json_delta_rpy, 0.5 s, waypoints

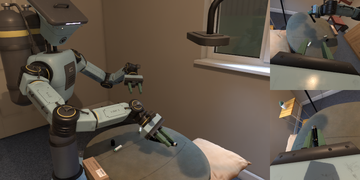R 642 -298 93, 75 -26 -60, -49 -84 -25, 17. L 458 58 196, 24 -87 -44, -93 -33 13, 46. Camera 608 -1131 610, -12 94 -32, 99 12 -3

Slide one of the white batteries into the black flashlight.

{"right": {"position": {"x": -78.7, "y": 62.7, "z": 59.3}, "rotation": {"roll": 10.1, "pitch": -23.3, "yaw": 19.1}, "grip": 0.00}, "left": {"position": {"x": 27.5, "y": -50.9, "z": -99.5}, "rotation": {"roll": 24.2, "pitch": 2.1, "yaw": -14.2}}}
